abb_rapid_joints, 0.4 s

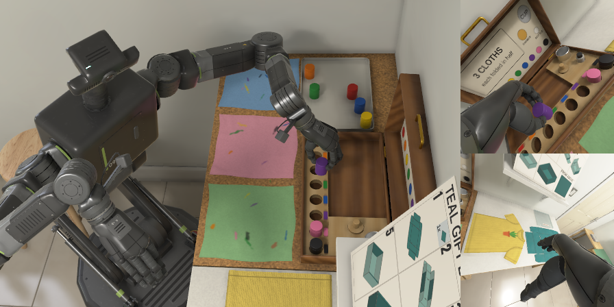R joints 135 56 -80 104 -89 98 -131, 477 -256 361, 0 0 -100, 100 0 0, 96, tips 15 -12 123, 21 106 124, 4 106 125, -13 107 122, -28 104 102. L joints 79 65 -57 114 55 -87 60, 530 335 116, 0 -1 -100, -95 -31 1, 25, tips 16 -27 124, 24 -67 125, 5 -66 125, -10 -42 56, -22 -41 51. Torso joints 169. Base. Camera 1087 -566 1433, -46 45 -77, 77 63 -8
T_ROB_R: MoveAbsJ [135.4,55.7,-80.5,104.3,-89.2,97.9,-131.5], vmax, fine, tool0;
T_ROB_R: g_MoveTo 96.0;
T_ROB_R: Set_thumb [14.9,-12.0,123.1];
T_ROB_R: Set_index [21.1,105.6,124.2];
T_ROB_R: Set_middle [3.9,106.3,125.3];
T_ROB_R: Set_ring [-12.6,106.7,121.6];
T_ROB_R: Set_little [-28.1,104.4,102.2];
T_ROB_L: MoveAbsJ [78.5,65.3,-56.6,114.2,54.7,-87.5,59.8], vmax, fine, tool0;
T_ROB_L: g_MoveTo 25.0;
T_ROB_L: Set_thumb [15.5,-26.7,124.0];
T_ROB_L: Set_index [24.2,-67.1,125.4];
T_ROB_L: Set_middle [5.5,-66.3,124.9];
T_ROB_L: Set_ring [-10.0,-42.2,56.1];
T_ROB_L: Set_little [-21.8,-41.5,50.7];
Set_torso [169.2];
Set_base [0.0,0.0,0.0];

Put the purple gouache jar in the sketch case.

T_ROB_R: MoveAbsJ [135.4,55.8,-80.5,104.5,-89.2,97.8,-131.4], vmax, fine, tool0;
T_ROB_L: MoveAbsJ [82.3,48.6,-61.1,106.4,48.3,-91.7,62.7], vmax, fine, tool0;
T_ROB_L: g_MoveTo 10.6;
T_ROB_L: Set_thumb [17.9,-48.4,117.0];
T_ROB_L: Set_index [22.3,-55.0,122.1];
T_ROB_L: Set_middle [5.5,-57.0,121.7];
T_ROB_L: Set_ring [-10.1,-42.4,56.0];
T_ROB_L: Set_little [-21.4,-41.5,50.6];
Set_base [0.0,-0.1,0.0];
